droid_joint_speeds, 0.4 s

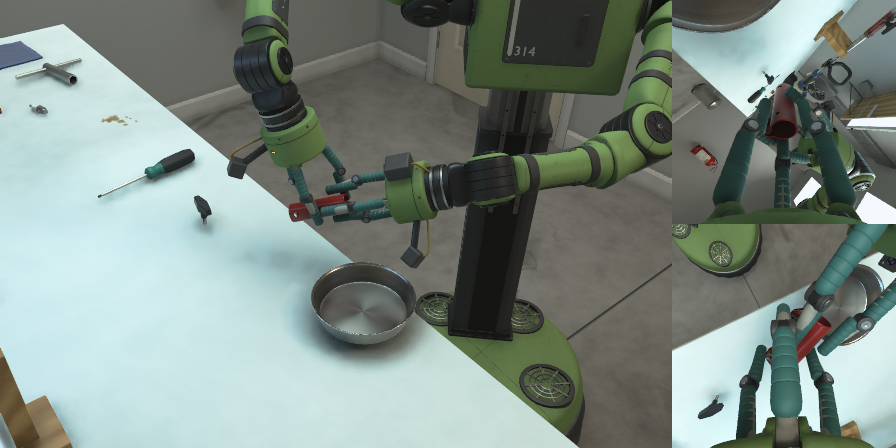R joints -32 134 1 95 -24 54 26, 453 -349 113, 2 35 -94, 57 77 30, 59. L joints 63 -14 -66 54 103 -44 -75, 471 -327 124, -9 -94 -34, 94 -19 29, 37. Torso joints 752. Camera 1285 -219 712, -79 -10 -60, -13 99 0

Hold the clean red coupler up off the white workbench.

[0.00, 0.00, 0.00, 0.00, 0.00, 0.00, 0.00, 0.52, 0.00, 0.00, 0.00, 0.00, 0.00, 0.00, 0.00, 1.00, 0.000]
